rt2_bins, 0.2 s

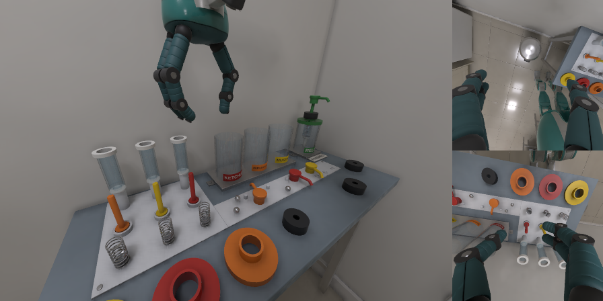R 372 -211 258, 0 0 -100, 3 100 0, 59, tips 0 -44 146, 12 32 147, -12 32 147. L 489 290 369, 0 0 -100, 0 -100 0, 126, tips 0 75 145, 12 -74 147, -12 -74 147. Base. Head -45 24. Camera 173 -65 293, 65 -64 -41, -70 -71 0

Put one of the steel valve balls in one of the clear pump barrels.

0 126 116 99 127 127 127 176 128 134 128 128 123 128 128 123 128 128 128 128 128 128 128 0 128 128 128 128 128 128 128 128 128 128 128 128 128 128
